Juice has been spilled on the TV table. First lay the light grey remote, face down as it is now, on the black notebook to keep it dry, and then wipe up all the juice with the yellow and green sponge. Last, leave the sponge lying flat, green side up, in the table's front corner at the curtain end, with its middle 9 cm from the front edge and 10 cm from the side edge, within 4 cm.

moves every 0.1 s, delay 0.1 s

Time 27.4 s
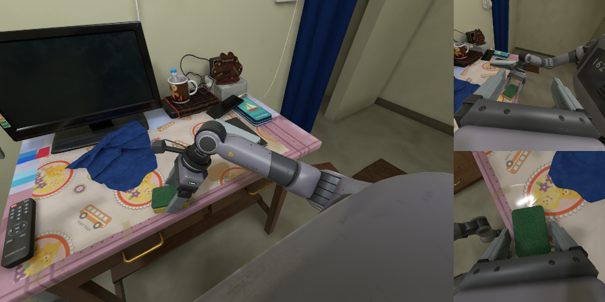C542 R460613326446583486475500597080e555590316 L431543288580519557558497419094e383575199

hold
hold
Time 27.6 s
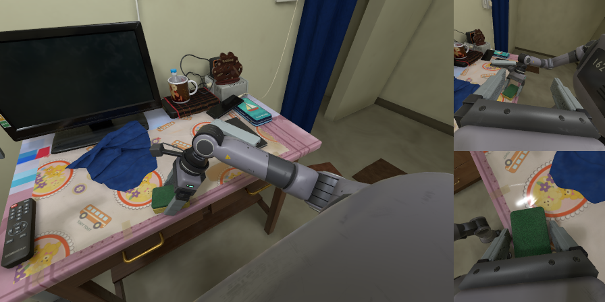C542 R459614326446583486475500597080e555590316 L431543288580519557558497419094e383575199

R500499499500500500467
hold
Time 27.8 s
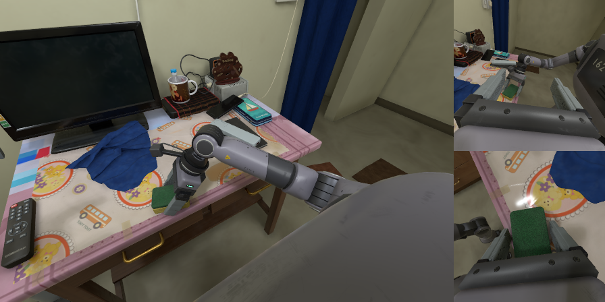C542 R459614326446583486475500597080e555590316 L431543288580519557558497419094e383575199

hold
hold
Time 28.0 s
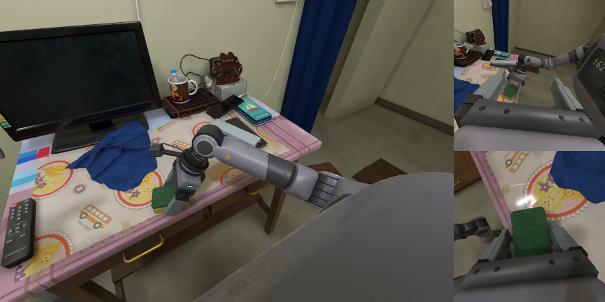C542 R459614326446583486475500597055e555590316 L431543288580519557558497419094e383575199

hold
hold
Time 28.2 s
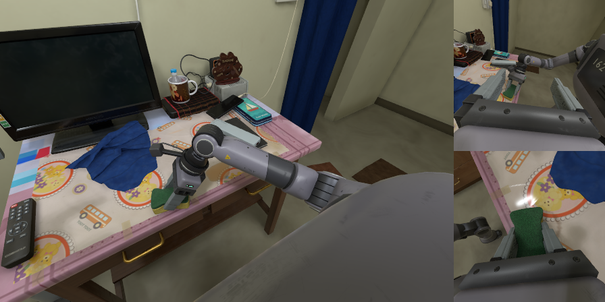C542 R459614326446583486475500597049e555590316 L431543288580519557558497419094e383575199

hold
hold
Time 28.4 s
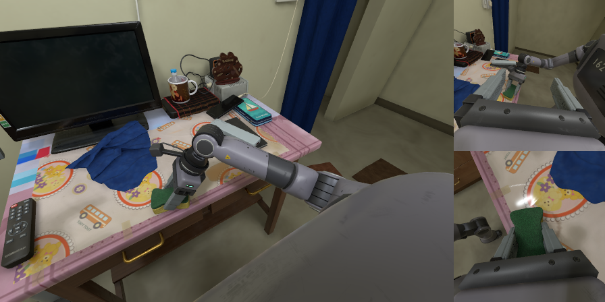C542 R459614326446583486475500597049e555590316 L431543288580519557558497419094e383575199

R503501506500507500500
R507501512500514500500
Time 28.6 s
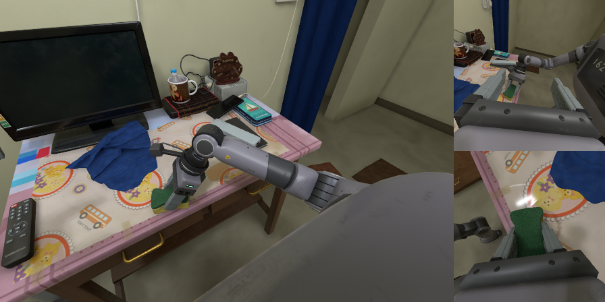C542 R460614327446583488478500598049e556590315 L431543288580519557558497419094e383575199

R509501515500517500500e508506494
R509502515500518500500
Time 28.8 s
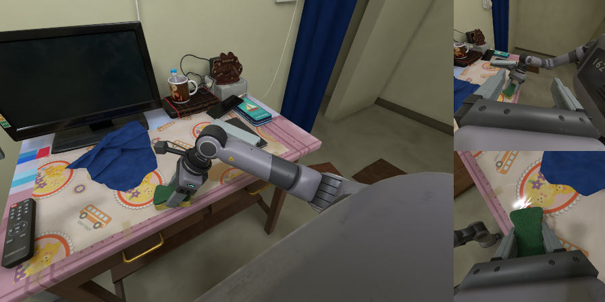C542 R461614330444583495491500600049e558591314 L431543288580519557558497419094e383575199

R508502515500518500500
R509502515500517500500
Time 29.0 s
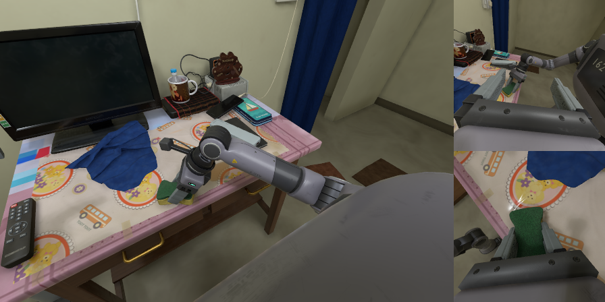C542 R463614333444583502504500600049e559592313 L431543288580519557558497419094e383575199

R509502515500517500500
R509502514501518499500
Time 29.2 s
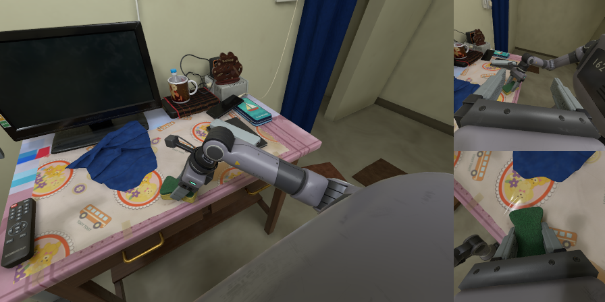C542 R465614336444583509516501599049e560593312 L431543288580519557558497419094e383575199

R510502515501518499500
R510502515500518500500
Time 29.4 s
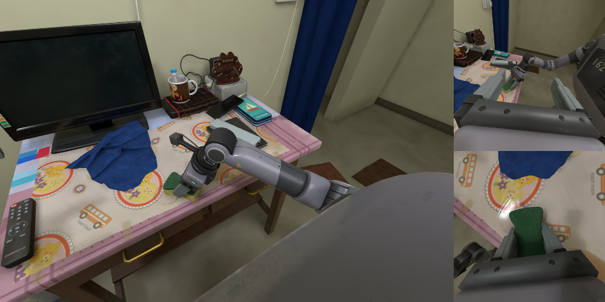C542 R467614339446583516529500596049e561594312 L431543288580519557558497419094e383575199

R510502515500518500500
R511503515500517499500
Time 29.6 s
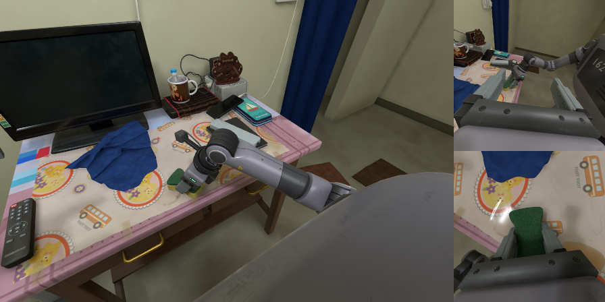C542 R469614342449583523541500591049e561594311 L431543288580519557558497419094e383575199

R518502516500516499500
R526502518500516499500
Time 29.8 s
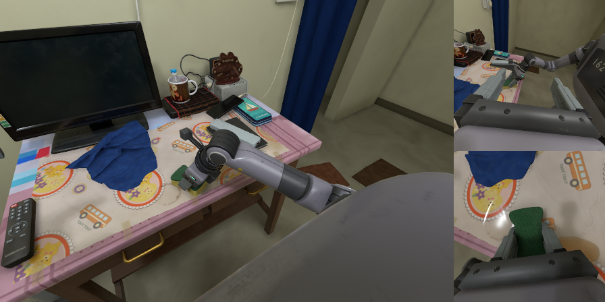C542 R472614346452583529552500586049e563595310 L431543288580519557558497419094e383575199

R532502521500517499500
R535502523500518500500e516501493
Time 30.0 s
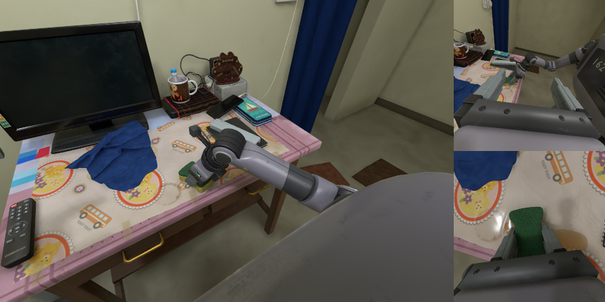C542 R478614350456583534562500579049e566595309 L431543288580519557558497419094e383575199

R535502523500518500500
R535502522500518499500
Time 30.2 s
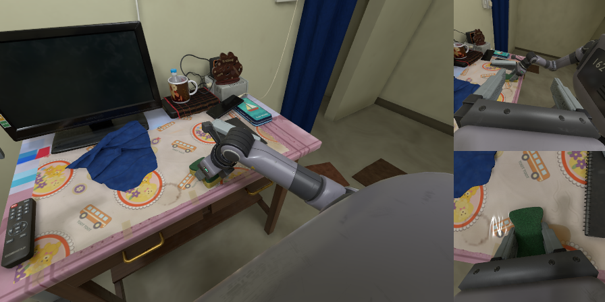C542 R485615355460583540572501570049e569595308 L431543288580519557558497419094e383575199

R530502519500515499500
R524502514500511499500
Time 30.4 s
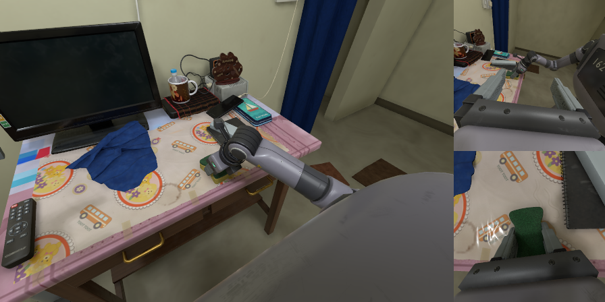C542 R492615359465583544579501561049e572595307 L431543288580519557558497419094e383575199

R517502506500507499500
R510502498500502499500
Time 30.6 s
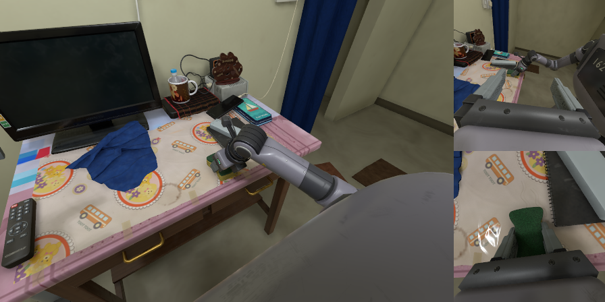C542 R495615360468583546582500557049e574595307 L431543288580519557558497419094e383575199

R497502491500496499500
R484502487500490499500
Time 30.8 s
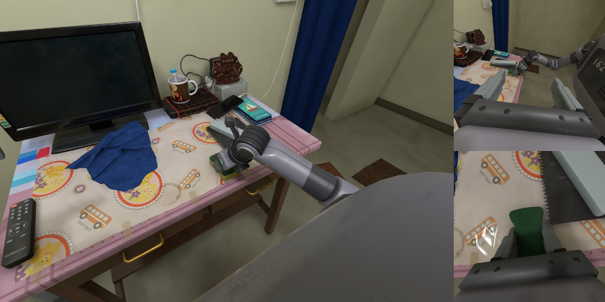C542 R496615359468583546582500558049e575595306 L431543288580519557558497419094e383575199

R472502481499486500500
R466502478499483500500
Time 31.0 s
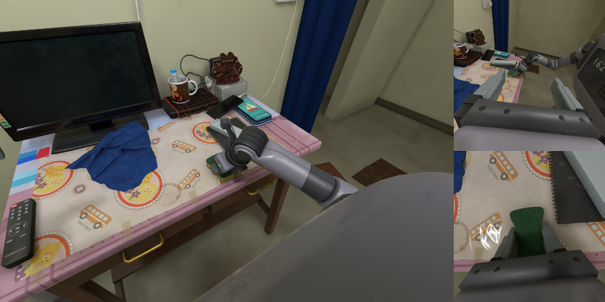C542 R490615356464583543576500565049e573595307 L431543288580519557558497419094e383575199

R464502478499482500500
R468502481499484500500
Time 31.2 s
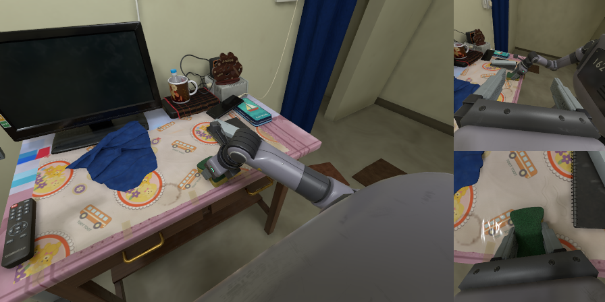C542 R483615351459583538567500574049e569595308 L431543288580519557558497419094e383575199

R485502493500493500500
R504502505500503500500
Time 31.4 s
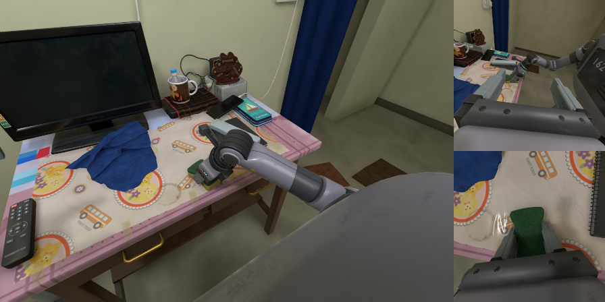C542 R480615349457583535562499578049e567595309 L431543288580519557558497419094e383575199

R521502516499512500500
R532502522499516500500e513501494
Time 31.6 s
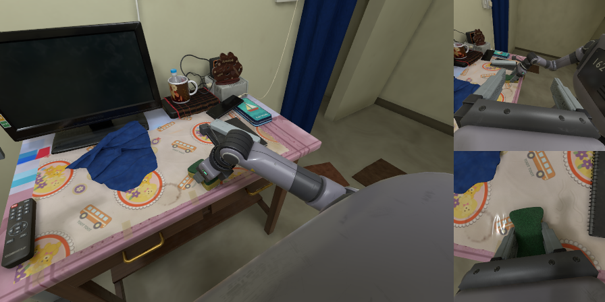C542 R483615352459583538568500573049e569595308 L431543288580519557558497419094e383575199

R538502521500517500500
R536502518500516499500
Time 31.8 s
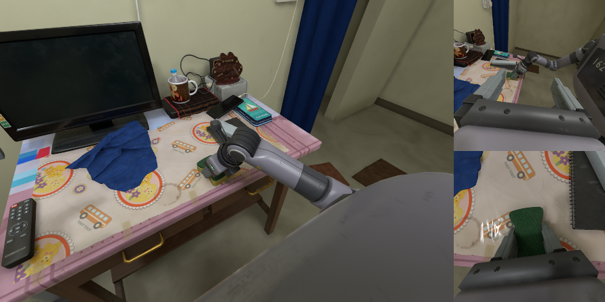C542 R491615357464583543577500564049e573595307 L431543288580519557558497419094e383575199

R523502511500510499500
R509502504500504499500
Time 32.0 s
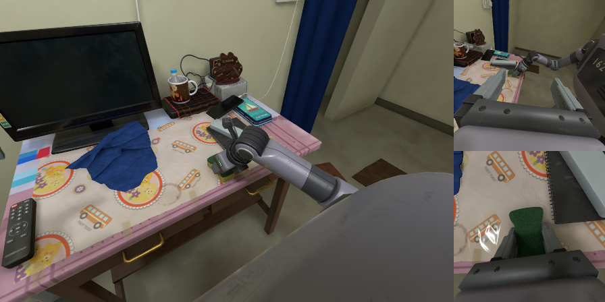C542 R496615359468583546582500557049e575595306 L431543288580519557558497419094e383575199

hold
hold
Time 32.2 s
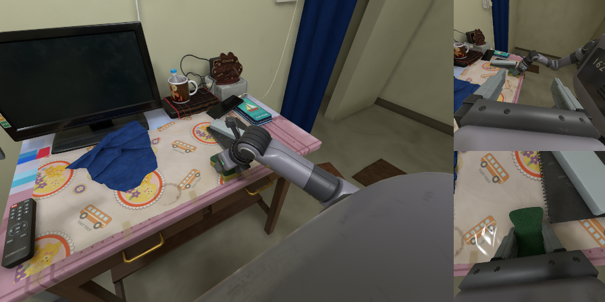C542 R497615360468583546583500556049e575595306 L431543288580519557558497419094e383575199

R501487501
R504473502499502500500
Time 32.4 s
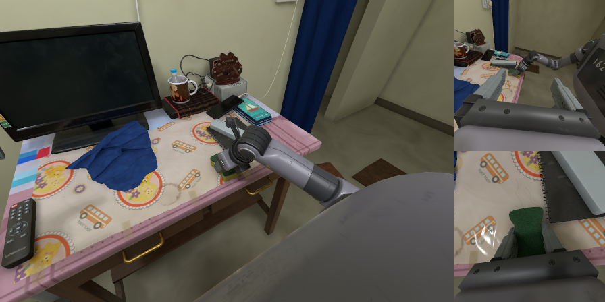C542 R497613360469583546583500556049e575594307 L431543288580519557558497419094e383575199

R513464509500503500500
R524466515500505500500
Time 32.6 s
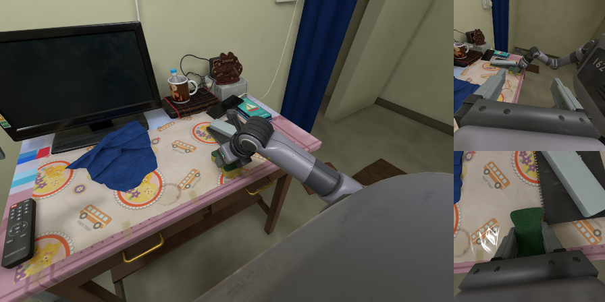C542 R499606361470583547584500554049e575592309 L431543288580519557558497419094e383575199

R535476521500505500500
R541489525500505500500e523490499
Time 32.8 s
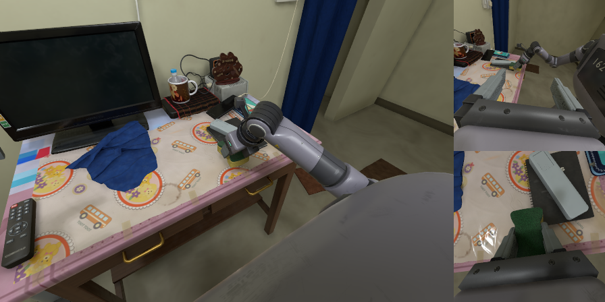C542 R506600365472583548586500551049e579589311 L431543288580519557558497419094e383575199

R545497528500506500500
R545500529500506500500
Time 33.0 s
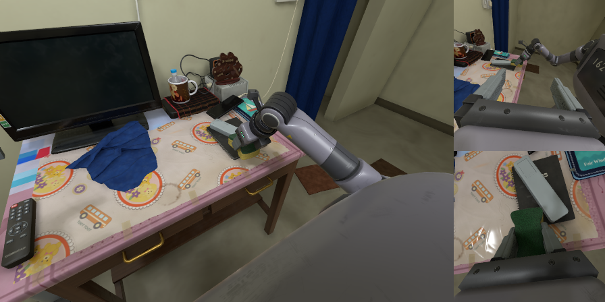C542 R515599371474583549588500547049e584587310 L431543288580519557558497419094e383575198

R544500531500506500500
R543500532500506500500
